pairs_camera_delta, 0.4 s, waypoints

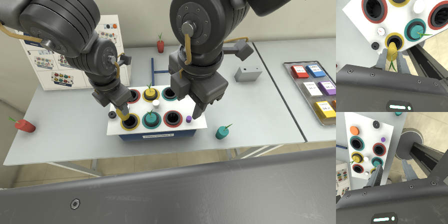R 50 -18 359, 0 49 87, 54 73 -41, 52. L -150 -11 480, 0 49 87, 77 55 -31, 26. Base. Camera 1445, 0 -49 -87

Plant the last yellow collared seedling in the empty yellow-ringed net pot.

R: position x=-1 y=+0 z=+0 | L: position x=+8 y=+5 z=+2 rotation rx=+0.2 ry=+0.6 rz=+0.3 grip=-6 | base forward=+0 left=+0 turn_left=+0.0
